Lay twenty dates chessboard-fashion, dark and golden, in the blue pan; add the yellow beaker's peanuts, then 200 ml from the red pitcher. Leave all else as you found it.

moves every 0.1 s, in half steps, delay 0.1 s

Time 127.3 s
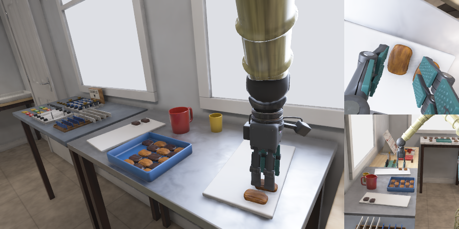C518 R547585363500600500443500418050e503443288

R507518512500498500500
R501514504
hold
hold
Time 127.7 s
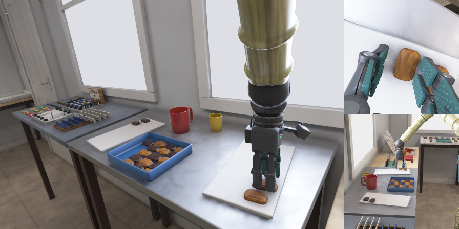C518 R548589365499600500444500417050e504446292

R495498496
R492500493
R493500490
R493498490
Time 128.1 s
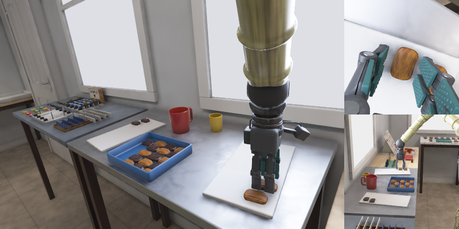C518 R547589365500600500445500417050e504445291

hold
R500498503
R504498509
R508498514
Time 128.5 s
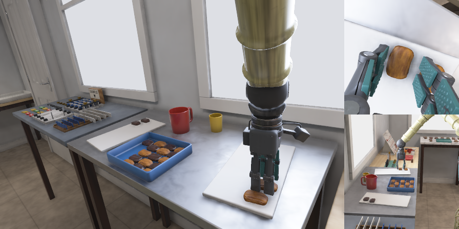C518 R546589363500600500444500417050e504445290

R506500508
R500502500
R496506498
R497508500
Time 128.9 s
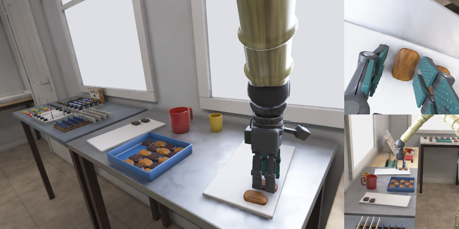C518 R548589365500600500444500417050e504445292

R498508501
R500506503
R498504501
hold
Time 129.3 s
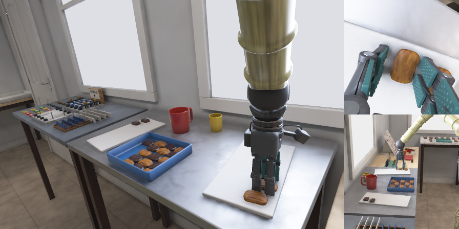C518 R548591365500600500444500417050e505446292

R498500501500500500484
hold
hold
R500502500
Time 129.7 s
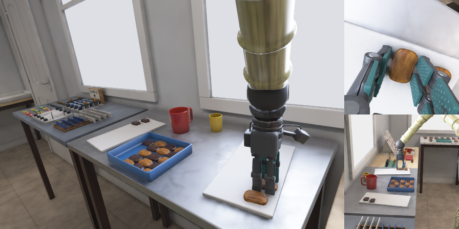C518 R547591365500600500444500417036e505446293

hold
hold
R495476504
R488454511e485476483
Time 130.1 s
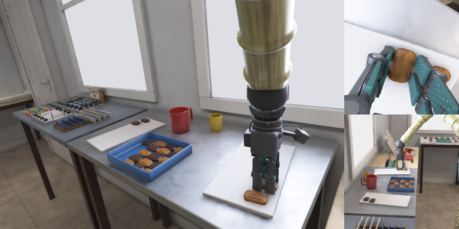C518 R547590365500600500444499417035e505446293

R461448531e482464503
R432458550500502500500e481456531
R417474566500504500500e481456556
R413488571500504500500e484464566
